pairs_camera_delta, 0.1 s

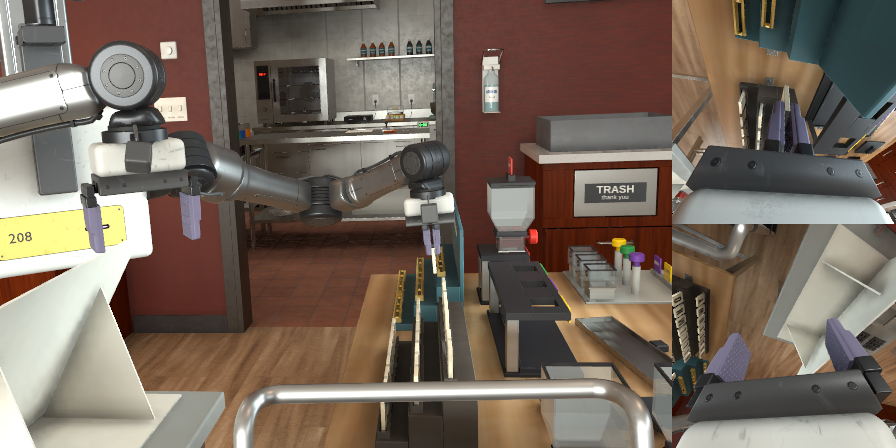R -215 10 777, 5 98 19, -88 13 -45, 94. L 192 46 1369, 11 98 18, 99 -9 -14, 5. Base. Camera 508, -5 -98 -19

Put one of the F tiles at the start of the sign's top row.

R: position x=+0 y=+0 z=+0 rotation rx=+0.0 ry=+0.0 rz=+0.1 | L: position x=+9 y=-12 z=+59 rotation rx=+0.2 ry=+0.2 rz=-0.6 grip=-5 | base forward=+0 left=+0 turn_left=+0.0
